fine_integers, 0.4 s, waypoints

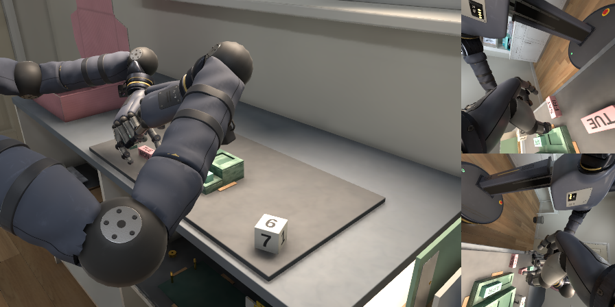R 453 -213 174, 33 58 -74, -87 50 1, 41, tips 15 8 124, 15 85 125, 6 44 74, -10 40 66, -21 39 60. L 486 -63 77, 10 -55 -83, 98 18 -1, 47, tips 15 -4 125, 15 -89 125, 6 -44 75, -10 -40 66, -21 -39 60. Camera 79 -845 487, 58 68 -44, 75 -66 -2
45288,-21268,17407,-12298,21339,4828,4080,1487,821,12441,1489,8452,12529,631,4350,7409,-970,3998,6634,-2087,3871,5977,48556,-6330,7651,16870,20262,-5267,4739,1535,-394,12460,1503,-8915,12548,610,-4353,7480,-956,-4046,6625,-2147,-3899,5984

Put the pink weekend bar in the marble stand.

45280,-21277,17382,-12297,21336,4840,4094,1499,845,12442,1492,8471,12529,632,4345,7335,-976,4001,6597,-2059,3865,5982,48529,-6582,6633,18659,18861,-5947,4759,1532,-380,12458,1494,-8922,12545,612,-4354,7491,-960,-4048,6633,-2124,-3891,5939
